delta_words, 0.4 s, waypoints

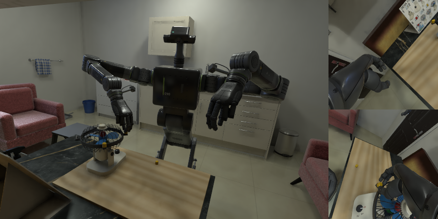R -162 319 746, 0 100 1, 65 1 -76, 11, tips 15 34 123, 24 62 125, 7 59 125, -10 42 56, -22 42 51. L 182 185 516, 0 100 0, 67 0 74, 36, tips 15 -21 125, 23 -72 125, 6 -72 126, -10 -40 66, -21 -39 59. Base. Camera 1267, 2 28 96, 100 -6 0

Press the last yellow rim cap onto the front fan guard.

R up 21 tipaway 0 open 9t500495501i500503500m500505500r500498506l501498506 L right 0 tipaway 0 close 1t500500500i500500500m500500500r500500500l500500500 B500500500
